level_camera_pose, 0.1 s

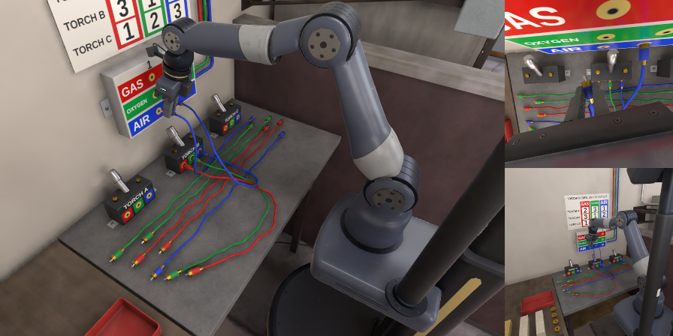R -215 506 757, -28 96 8, 31 1 95, 15. Base. Camera 748, 2 69 73, 100 -3 0
R446626439472596508531501595015 B500500500

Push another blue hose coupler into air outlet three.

R453626453472595511538500593000
